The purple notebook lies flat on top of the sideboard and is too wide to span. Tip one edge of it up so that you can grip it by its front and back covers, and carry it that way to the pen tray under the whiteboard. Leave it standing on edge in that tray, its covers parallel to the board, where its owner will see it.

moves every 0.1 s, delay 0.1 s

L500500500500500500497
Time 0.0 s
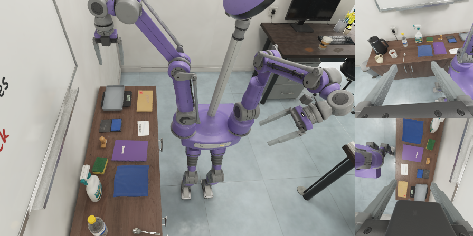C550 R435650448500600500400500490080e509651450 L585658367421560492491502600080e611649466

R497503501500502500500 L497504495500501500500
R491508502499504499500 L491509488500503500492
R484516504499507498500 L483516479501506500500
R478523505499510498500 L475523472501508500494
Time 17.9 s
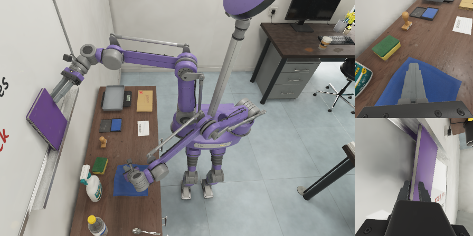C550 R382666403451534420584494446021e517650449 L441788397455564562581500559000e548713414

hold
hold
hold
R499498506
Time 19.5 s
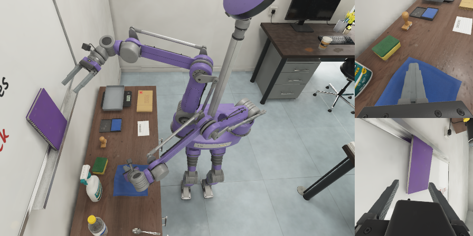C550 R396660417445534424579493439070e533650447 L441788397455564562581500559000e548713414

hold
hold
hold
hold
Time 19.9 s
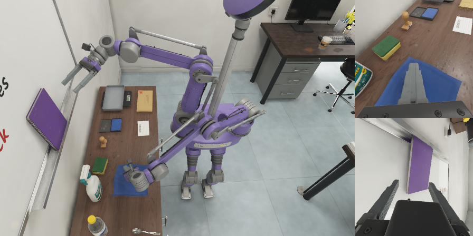C550 R396660416445534424579493439070e533650447 L441788397455564562581500559000e548713414

hold
hold
hold
hold
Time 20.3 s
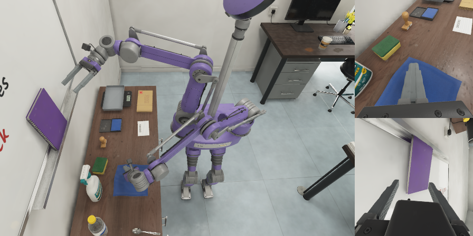C550 R396660416445534424579493439070e533650447 L441788397455564562581500559000e548713414

done
